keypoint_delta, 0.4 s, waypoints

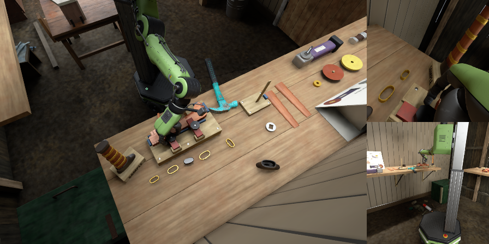R -53 707 270, 8 99 -12, -82 0 -57, 28, tips 12 16 124, 19 74 126, 7 43 69, -10 42 60. Base. Camera 1623, -1 90 43, 100 1 0

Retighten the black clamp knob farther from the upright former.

R521499480445502549478501530t502502501i497501500m500501505r500499505 B500500500
